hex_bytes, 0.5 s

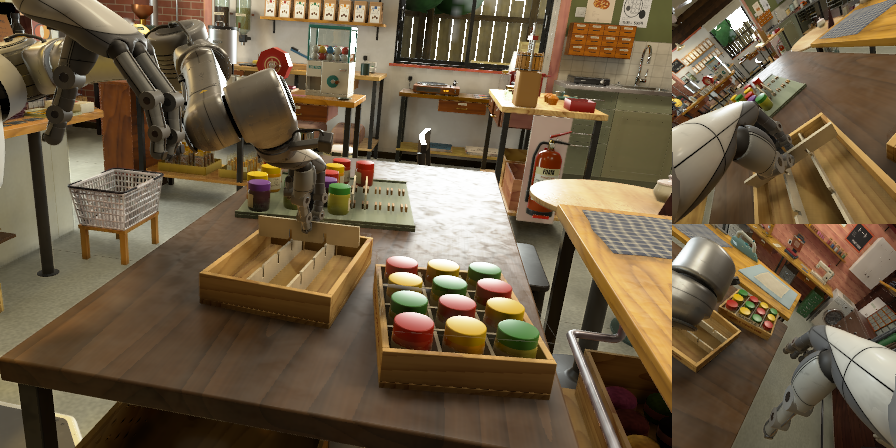R -212 112 562, 0 100 0, 98 0 -20, 104, tips 9 -10 133, 25 112 135, 6 113 135, -11 113 131. L -26 287 859, 7 99 8, -31 9 -95, 0, tips 17 -42 133, 26 -57 135, 6 -57 135, -11 -47 60. Base. Camera 365, 2 32 95, 100 -6 0

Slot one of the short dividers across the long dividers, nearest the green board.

8008008008008008000008008008008008008008008008008008008007FF8088397F178680EFFF8007FF80D800800800800800800800800800800800800
